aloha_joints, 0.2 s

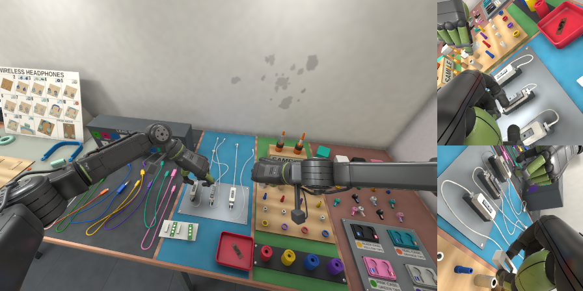R joints 97 53 -119 119 -141 32 -165, 497 -151 88, 48 -15 -87, 32 95 1, 6, tips 16 32 124, 16 60 125, 7 45 62, -10 43 56, -22 41 50. L joints 67 30 -73 79 103 -70 -63, 500 64 63, 0 -3 -100, 20 98 -3, 15, tips 18 -26 107, 18 -68 108, 7 -44 74, -10 -41 66, -21 -39 59. Torso joints 431. Base. Camera 119 -2 586, 74 -1 -67, -1 -100 0
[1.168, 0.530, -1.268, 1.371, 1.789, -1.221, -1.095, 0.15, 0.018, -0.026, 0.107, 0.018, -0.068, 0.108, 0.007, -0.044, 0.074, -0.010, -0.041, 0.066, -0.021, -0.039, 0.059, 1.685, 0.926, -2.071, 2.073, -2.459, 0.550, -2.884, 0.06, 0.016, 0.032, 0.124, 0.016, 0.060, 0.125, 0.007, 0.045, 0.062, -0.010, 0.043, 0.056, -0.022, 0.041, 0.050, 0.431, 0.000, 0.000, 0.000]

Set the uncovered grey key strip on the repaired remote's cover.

[1.174, 0.440, -1.314, 1.334, 1.765, -1.165, -1.052, 0.16, 0.018, -0.026, 0.107, 0.017, -0.068, 0.108, 0.007, -0.044, 0.074, -0.010, -0.040, 0.065, -0.021, -0.039, 0.059, 1.696, 0.946, -2.079, 2.075, -2.448, 0.545, -2.896, 0.00, 0.017, 0.039, 0.122, 0.017, 0.051, 0.122, 0.007, 0.045, 0.062, -0.010, 0.042, 0.056, -0.021, 0.041, 0.051, 0.430, 0.000, 0.000, 0.000]
